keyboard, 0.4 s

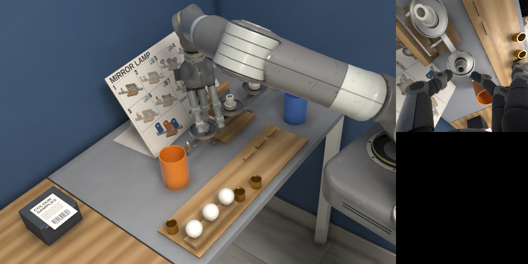R -64 783 1096, 1 100 -3, 27 -3 -96, 42, tips 0 -34 176, 30 113 166, 0 31 178, -30 114 166. Base. Camera 948, -6 62 78, 100 9 0

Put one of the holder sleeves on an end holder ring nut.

> d1 r5 index 0 9 -7 middle 0 1 0 ring 0 8 -8
